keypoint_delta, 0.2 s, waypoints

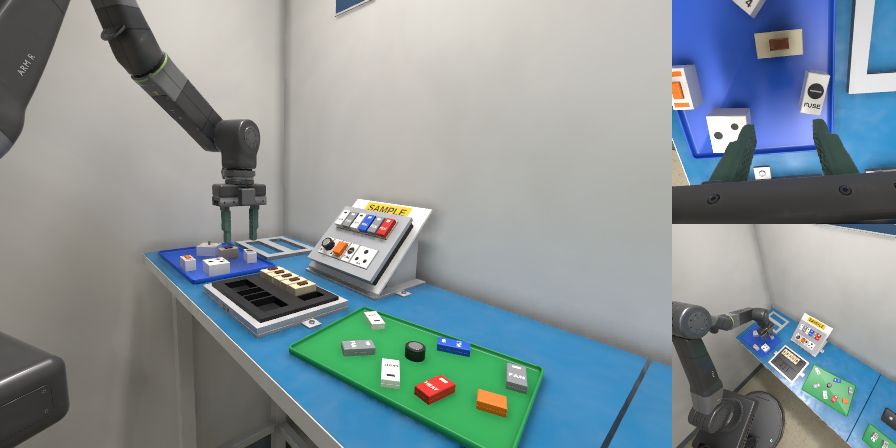R -215 174 780, 1 100 -1, 76 0 65, 52. Camera 248, 1 17 98, 100 -4 0

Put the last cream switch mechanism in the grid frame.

R467502541498499500498500500
